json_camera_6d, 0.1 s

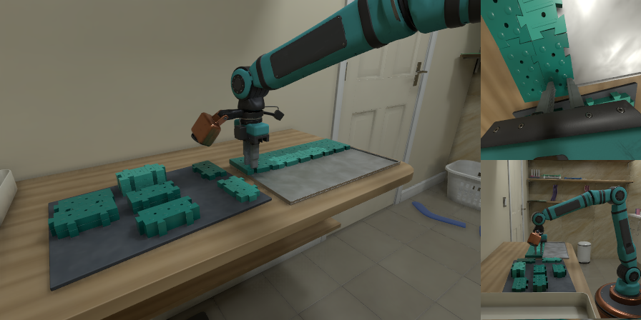R 31 6 755, 2 93 36, 52 30 -80, 24. Camera 316, -2 -93 -36
{"arm": {"position": [0.031, 0.006, 0.755], "rotation": [0.856, -0.202, 0.477, 0.517, 0.297, -0.803], "gripper": 0.024}}

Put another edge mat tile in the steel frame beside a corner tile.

{"arm": {"position": [0.031, 0.005, 0.754], "rotation": [0.855, -0.202, 0.477, 0.517, 0.297, -0.802], "gripper": 0.025}}
